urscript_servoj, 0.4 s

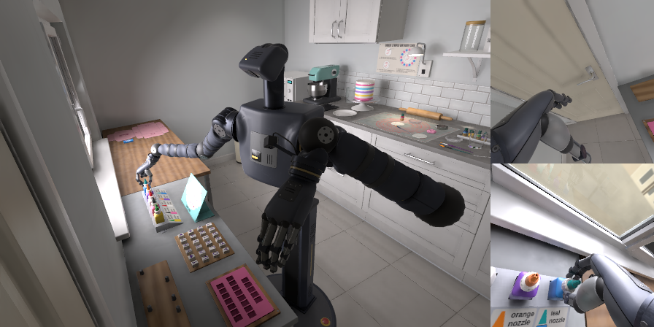R joints -20 48 61 53 56 -55 -29, 208 -828 101, -1 0 -100, 74 -68 0, 22, tips 15 29 124, 24 66 125, 6 65 124, -10 40 64, -21 40 58. L joints 71 71 -37 122 76 -97 42, 465 324 474, 0 0 -100, -100 0 0, 96, tips 15 12 123, 21 -106 124, 4 -106 125, -13 -107 122, -28 -104 102. Torso joints 802. Base. Camera 809 578 860, -64 -63 -44, -67 74 -7
servoj([-0.3448, 0.8299, 1.0570, 0.9239, 0.9814, -0.9550, -0.5106]) # right
rq_move(197) # right
set_thumb([0.015, 0.029, 0.124]) # right
set_index([0.024, 0.066, 0.125]) # right
set_middle([0.006, 0.065, 0.124]) # right
set_ring([-0.010, 0.040, 0.064]) # right
set_little([-0.021, 0.040, 0.058]) # right
servoj([1.2333, 1.2347, -0.6430, 2.1308, 1.3192, -1.6943, 0.7399]) # left
rq_move(0) # left
set_thumb([0.015, 0.012, 0.123]) # left
set_index([0.021, -0.106, 0.124]) # left
set_middle([0.004, -0.106, 0.125]) # left
set_ring([-0.013, -0.107, 0.122]) # left
set_little([-0.028, -0.104, 0.102]) # left
set_torso([0.802])
set_base([0.000, 0.000, 0.0000])

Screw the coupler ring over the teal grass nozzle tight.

servoj([-0.2343, 0.7313, 0.9804, 1.1338, 0.2819, -1.0653, 0.5187]) # right
rq_move(238) # right
set_thumb([0.017, 0.051, 0.116]) # right
set_index([0.022, 0.053, 0.121]) # right
set_middle([0.006, 0.052, 0.120]) # right
set_ring([-0.010, 0.040, 0.060]) # right
set_little([-0.021, 0.040, 0.055]) # right
set_base([0.000, 0.000, 0.0003])
